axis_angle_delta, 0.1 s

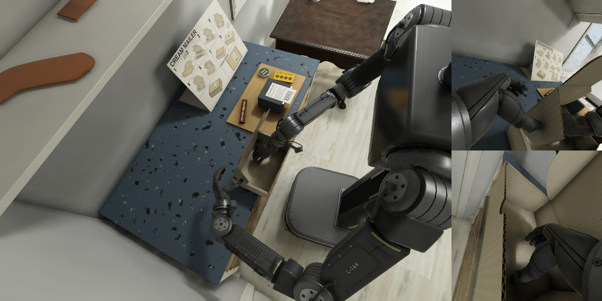R 389 24 814, 6 -4 -100, 70 71 1, 69, tips 11 -3 104, 18 80 105, 3 78 105, -10 81 102, -23 81 89. L 478 173 952, -30 -86 -41, -94 33 0, 66, tips 11 -2 105, 17 -80 105, 3 -80 105, -10 -81 102, -23 -81 89. Base. Camera 312 391 1759, 25 -34 -91, -94 -31 -14

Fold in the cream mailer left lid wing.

right position: -0.1 -0.3 -1.0; rotation: -0.79 0.59 -0.14 0.5; gripper: 6.8; thumb: 0.2 0.3 0.0; index: 0.0 -0.1 0.1; middle: 0.0 0.1 0.1; ring: 0.0 -0.1 0.0; little: 0.0 0.0 0.0
left position: -0.6 -2.6 0.4; rotation: -0.70 0.62 -0.37 0.5; gripper: 4.7; thumb: 0.2 -1.7 0.0; index: 0.0 0.9 0.1; middle: 0.0 0.5 0.0; ring: 0.0 0.4 0.0; little: 0.0 0.3 0.2
base: 0.0 0.0 0.0
